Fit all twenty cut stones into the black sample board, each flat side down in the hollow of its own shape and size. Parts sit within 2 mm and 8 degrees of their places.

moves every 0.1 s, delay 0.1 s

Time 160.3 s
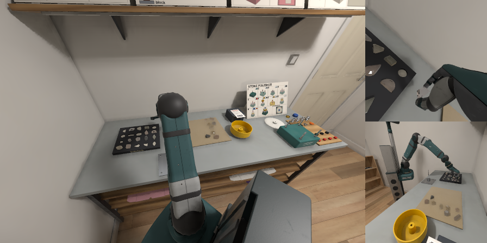C539 R457650431497600499477500597017t515525625i515570625m506543569e488551333 E449539

R433500494501488500500
R433500494501488500500
R433500495501488500500
R433500495500489500500
R433500494500489500500
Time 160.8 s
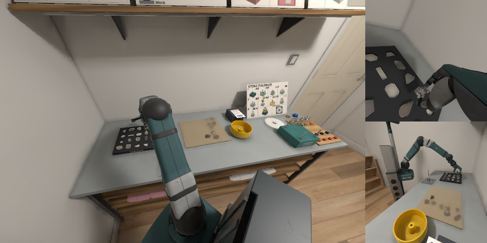C539 R422651429499600499455500589017t515525625i515570625m506543569e473559336 E449539

R434500494501490500500
R438503494501491500500
R445506495501492500500
R461510496501494500500
R477513498
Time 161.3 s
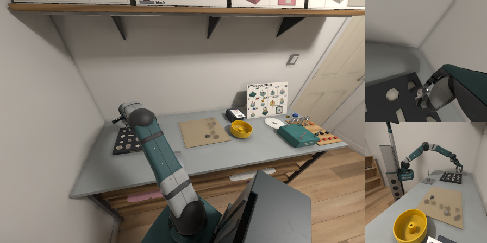C539 R390652427500600499440501580017t515525625i515570625m506543569e460572339 E449539

R490510499501499501500
R496506499
R499503499
hold
hold
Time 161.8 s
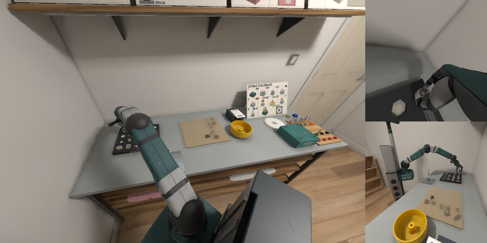C539 R386656426500600500439500579017t515525625i515570625m506543569e458574340 E449539

hold
R501501500499501500500
R501504501
R501505501
R501504500
